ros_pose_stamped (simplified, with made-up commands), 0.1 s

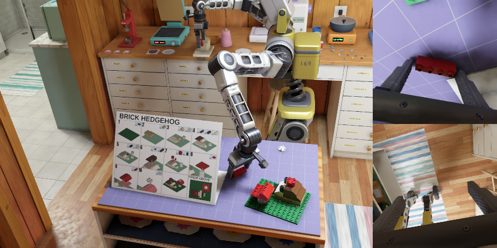R 488 -285 229, 0 0 -100, 0 -100 0, 110. L 171 549 29, 25 -23 -94, 69 73 0, 77. Base. Camera 14 1709 1019, 24 -80 -55, -97 -24 -8
right_pose: {position: {x: 0.4881, y: -0.2852, z: 0.2292}, orientation: {x: -1.000, y: 0.000, z: 0.000, w: 0.000}}
right_gripper: {position: 0.1100}
left_pose: {position: {x: 0.1714, y: 0.5486, z: 0.0294}, orientation: {x: 0.365, y: 0.915, z: -0.063, w: 0.161}}
left_gripper: {position: 0.0769}
base: {forward: 0.0000, left: 0.0000, turn_left: 0.000}

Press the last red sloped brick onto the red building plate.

right_pose: {position: {x: 0.4883, y: -0.2849, z: 0.2290}, orientation: {x: -1.000, y: 0.000, z: 0.000, w: 0.000}}
left_pose: {position: {x: 0.1714, y: 0.5486, z: 0.0296}, orientation: {x: 0.365, y: 0.915, z: -0.063, w: 0.161}}
left_gripper: {position: 0.0525}
